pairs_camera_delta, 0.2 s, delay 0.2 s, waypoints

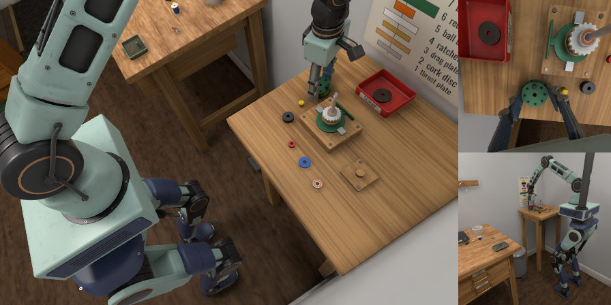R 244 -181 769, 19 45 87, -61 75 -26, 56. Base. Camera 1479, -19 -45 -87

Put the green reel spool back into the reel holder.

position x=+0 y=-1 z=+0 rotation rx=+0.4 ry=-0.1 rz=+0.4 grip=-8 | base forward=+0 left=+0 turn_left=+0.0
